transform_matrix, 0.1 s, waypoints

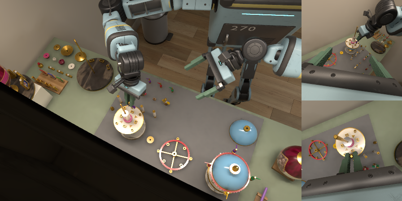R 441 -473 210, 30 -14 -94, -42 -91 0, 11. L 398 -232 342, 34 -80 -50, -92 -38 -1, 110. Base. Camera 791 -258 1051, -39 -14 -91, -14 99 -9
right matrix: 0.854 -0.422 0.304 0.441 -0.399 -0.907 -0.138 -0.473 0.334 -0.003 -0.943 0.210; gripper: 0.011
left matrix: 0.182 -0.923 0.339 0.398 -0.463 -0.384 -0.799 -0.232 0.868 -0.011 -0.497 0.342; gripper: 0.110
base: 0.000 0.000 0.000

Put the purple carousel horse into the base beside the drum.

right matrix: 0.852 -0.422 0.310 0.448 -0.397 -0.907 -0.143 -0.477 0.342 -0.001 -0.940 0.203; gripper: 0.008
left matrix: 0.193 -0.921 0.340 0.399 -0.464 -0.391 -0.795 -0.232 0.865 -0.004 -0.502 0.342
